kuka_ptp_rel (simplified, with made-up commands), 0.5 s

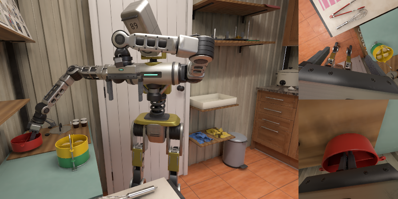R joints 41 96 -88 76 86 -25 -135, 274 -708 48, 25 -34 -91, 79 61 -1, 3. L joints 111 8 -87 85 -70 97 -101, 403 -32 364, 0 0 -100, 0 -100 0, 110. Torso joints 470. Base. Camera 983 212 503, -94 -24 -23, -24 97 -3

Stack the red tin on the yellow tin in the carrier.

R: PTP_REL {A1 6.87, A2 14.49, A3 6.46, A4 20.75, A5 -7.37, A6 -13.83, A7 7.69}
R: GRIP(0.0)
L: PTP_REL {A1 -0.14, A2 -0.11, A3 -0.12, A4 -0.11, A5 -0.11, A6 -0.10, A7 -0.05}
SET_torso({t1 1.2})
